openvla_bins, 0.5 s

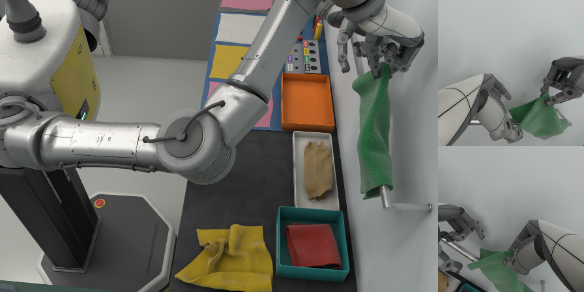R 306 -137 746, 9 67 74, 99 1 -13, 0, tips 17 40 134, 17 59 136, 7 49 68, -11 47 60. L 306 -169 837, 1 98 -19, -100 2 6, 44, tips 12 -9 134, 16 -92 136, 7 -47 80, -11 -44 72. Base. Camera 1036, 0 -64 -77

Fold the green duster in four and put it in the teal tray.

128 128 128 128 128 128 0 128 128 128 128 128 128 128 128 128 128 128 128 129 152 124 128 129 130 91 128 123 128 128 135 128 128 128 126 128 128 127 128 128 128
